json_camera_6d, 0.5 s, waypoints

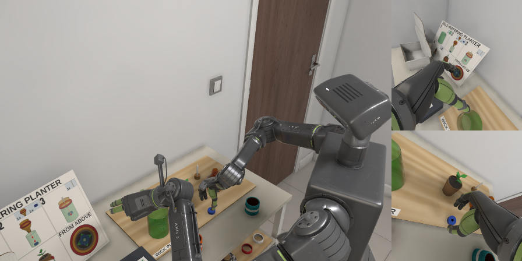R 50 282 1292, -3 88 47, -50 -42 76, 52, tips 15 13 124, 24 80 125, 6 80 125, -10 40 66, -21 39 60. L -202 224 1037, -29 24 93, 90 -25 35, 96, tips 15 12 123, 23 -106 124, 6 -106 125, -10 -41 67, -21 -39 60. Base. Camera 982, 1 -85 -52
{"right": {"position": [0.050, 0.282, 1.292], "rotation": [-0.865, 0.209, -0.456, -0.500, -0.421, 0.757], "gripper": 0.052, "thumb": [0.015, 0.013, 0.124], "index": [0.024, 0.080, 0.125], "middle": [0.006, 0.080, 0.125], "ring": [-0.010, 0.040, 0.066], "little": [-0.021, 0.039, 0.060]}, "left": {"position": [-0.202, 0.224, 1.037], "rotation": [-0.319, -0.938, 0.139, 0.902, -0.255, 0.349], "gripper": 0.096, "thumb": [0.015, 0.012, 0.123], "index": [0.023, -0.106, 0.124], "middle": [0.006, -0.106, 0.125], "ring": [-0.010, -0.041, 0.067], "little": [-0.021, -0.039, 0.060]}, "base": [0.000, 0.000, 0.000]}

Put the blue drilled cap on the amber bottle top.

{"right": {"position": [0.058, 0.299, 1.315], "rotation": [-0.861, 0.259, -0.439, -0.509, -0.458, 0.729], "gripper": 0.052, "thumb": [0.015, 0.013, 0.124], "index": [0.024, 0.080, 0.125], "middle": [0.006, 0.080, 0.125], "ring": [-0.010, 0.040, 0.065], "little": [-0.021, 0.039, 0.059]}, "left": {"position": [-0.210, 0.244, 1.106], "rotation": [-0.348, -0.916, 0.197, 0.880, -0.247, 0.404], "gripper": 0.096, "thumb": [0.015, 0.012, 0.123], "index": [0.023, -0.106, 0.124], "middle": [0.006, -0.106, 0.125], "ring": [-0.010, -0.040, 0.068], "little": [-0.021, -0.039, 0.060]}, "base": [0.000, 0.000, 0.000]}
